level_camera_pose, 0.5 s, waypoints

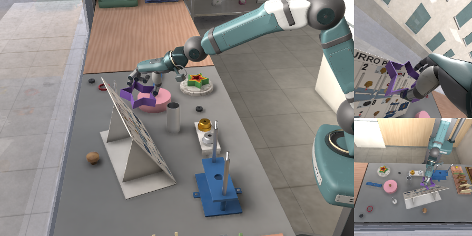R -120 593 1015, -33 94 8, -91 -34 22, 44, tips 15 6 124, 15 86 125, 6 44 67. Base. Camera 873, 0 57 82, 100 1 0
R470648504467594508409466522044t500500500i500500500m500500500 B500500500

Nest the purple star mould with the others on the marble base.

R491661551471594517421466551029t500504500i500496500
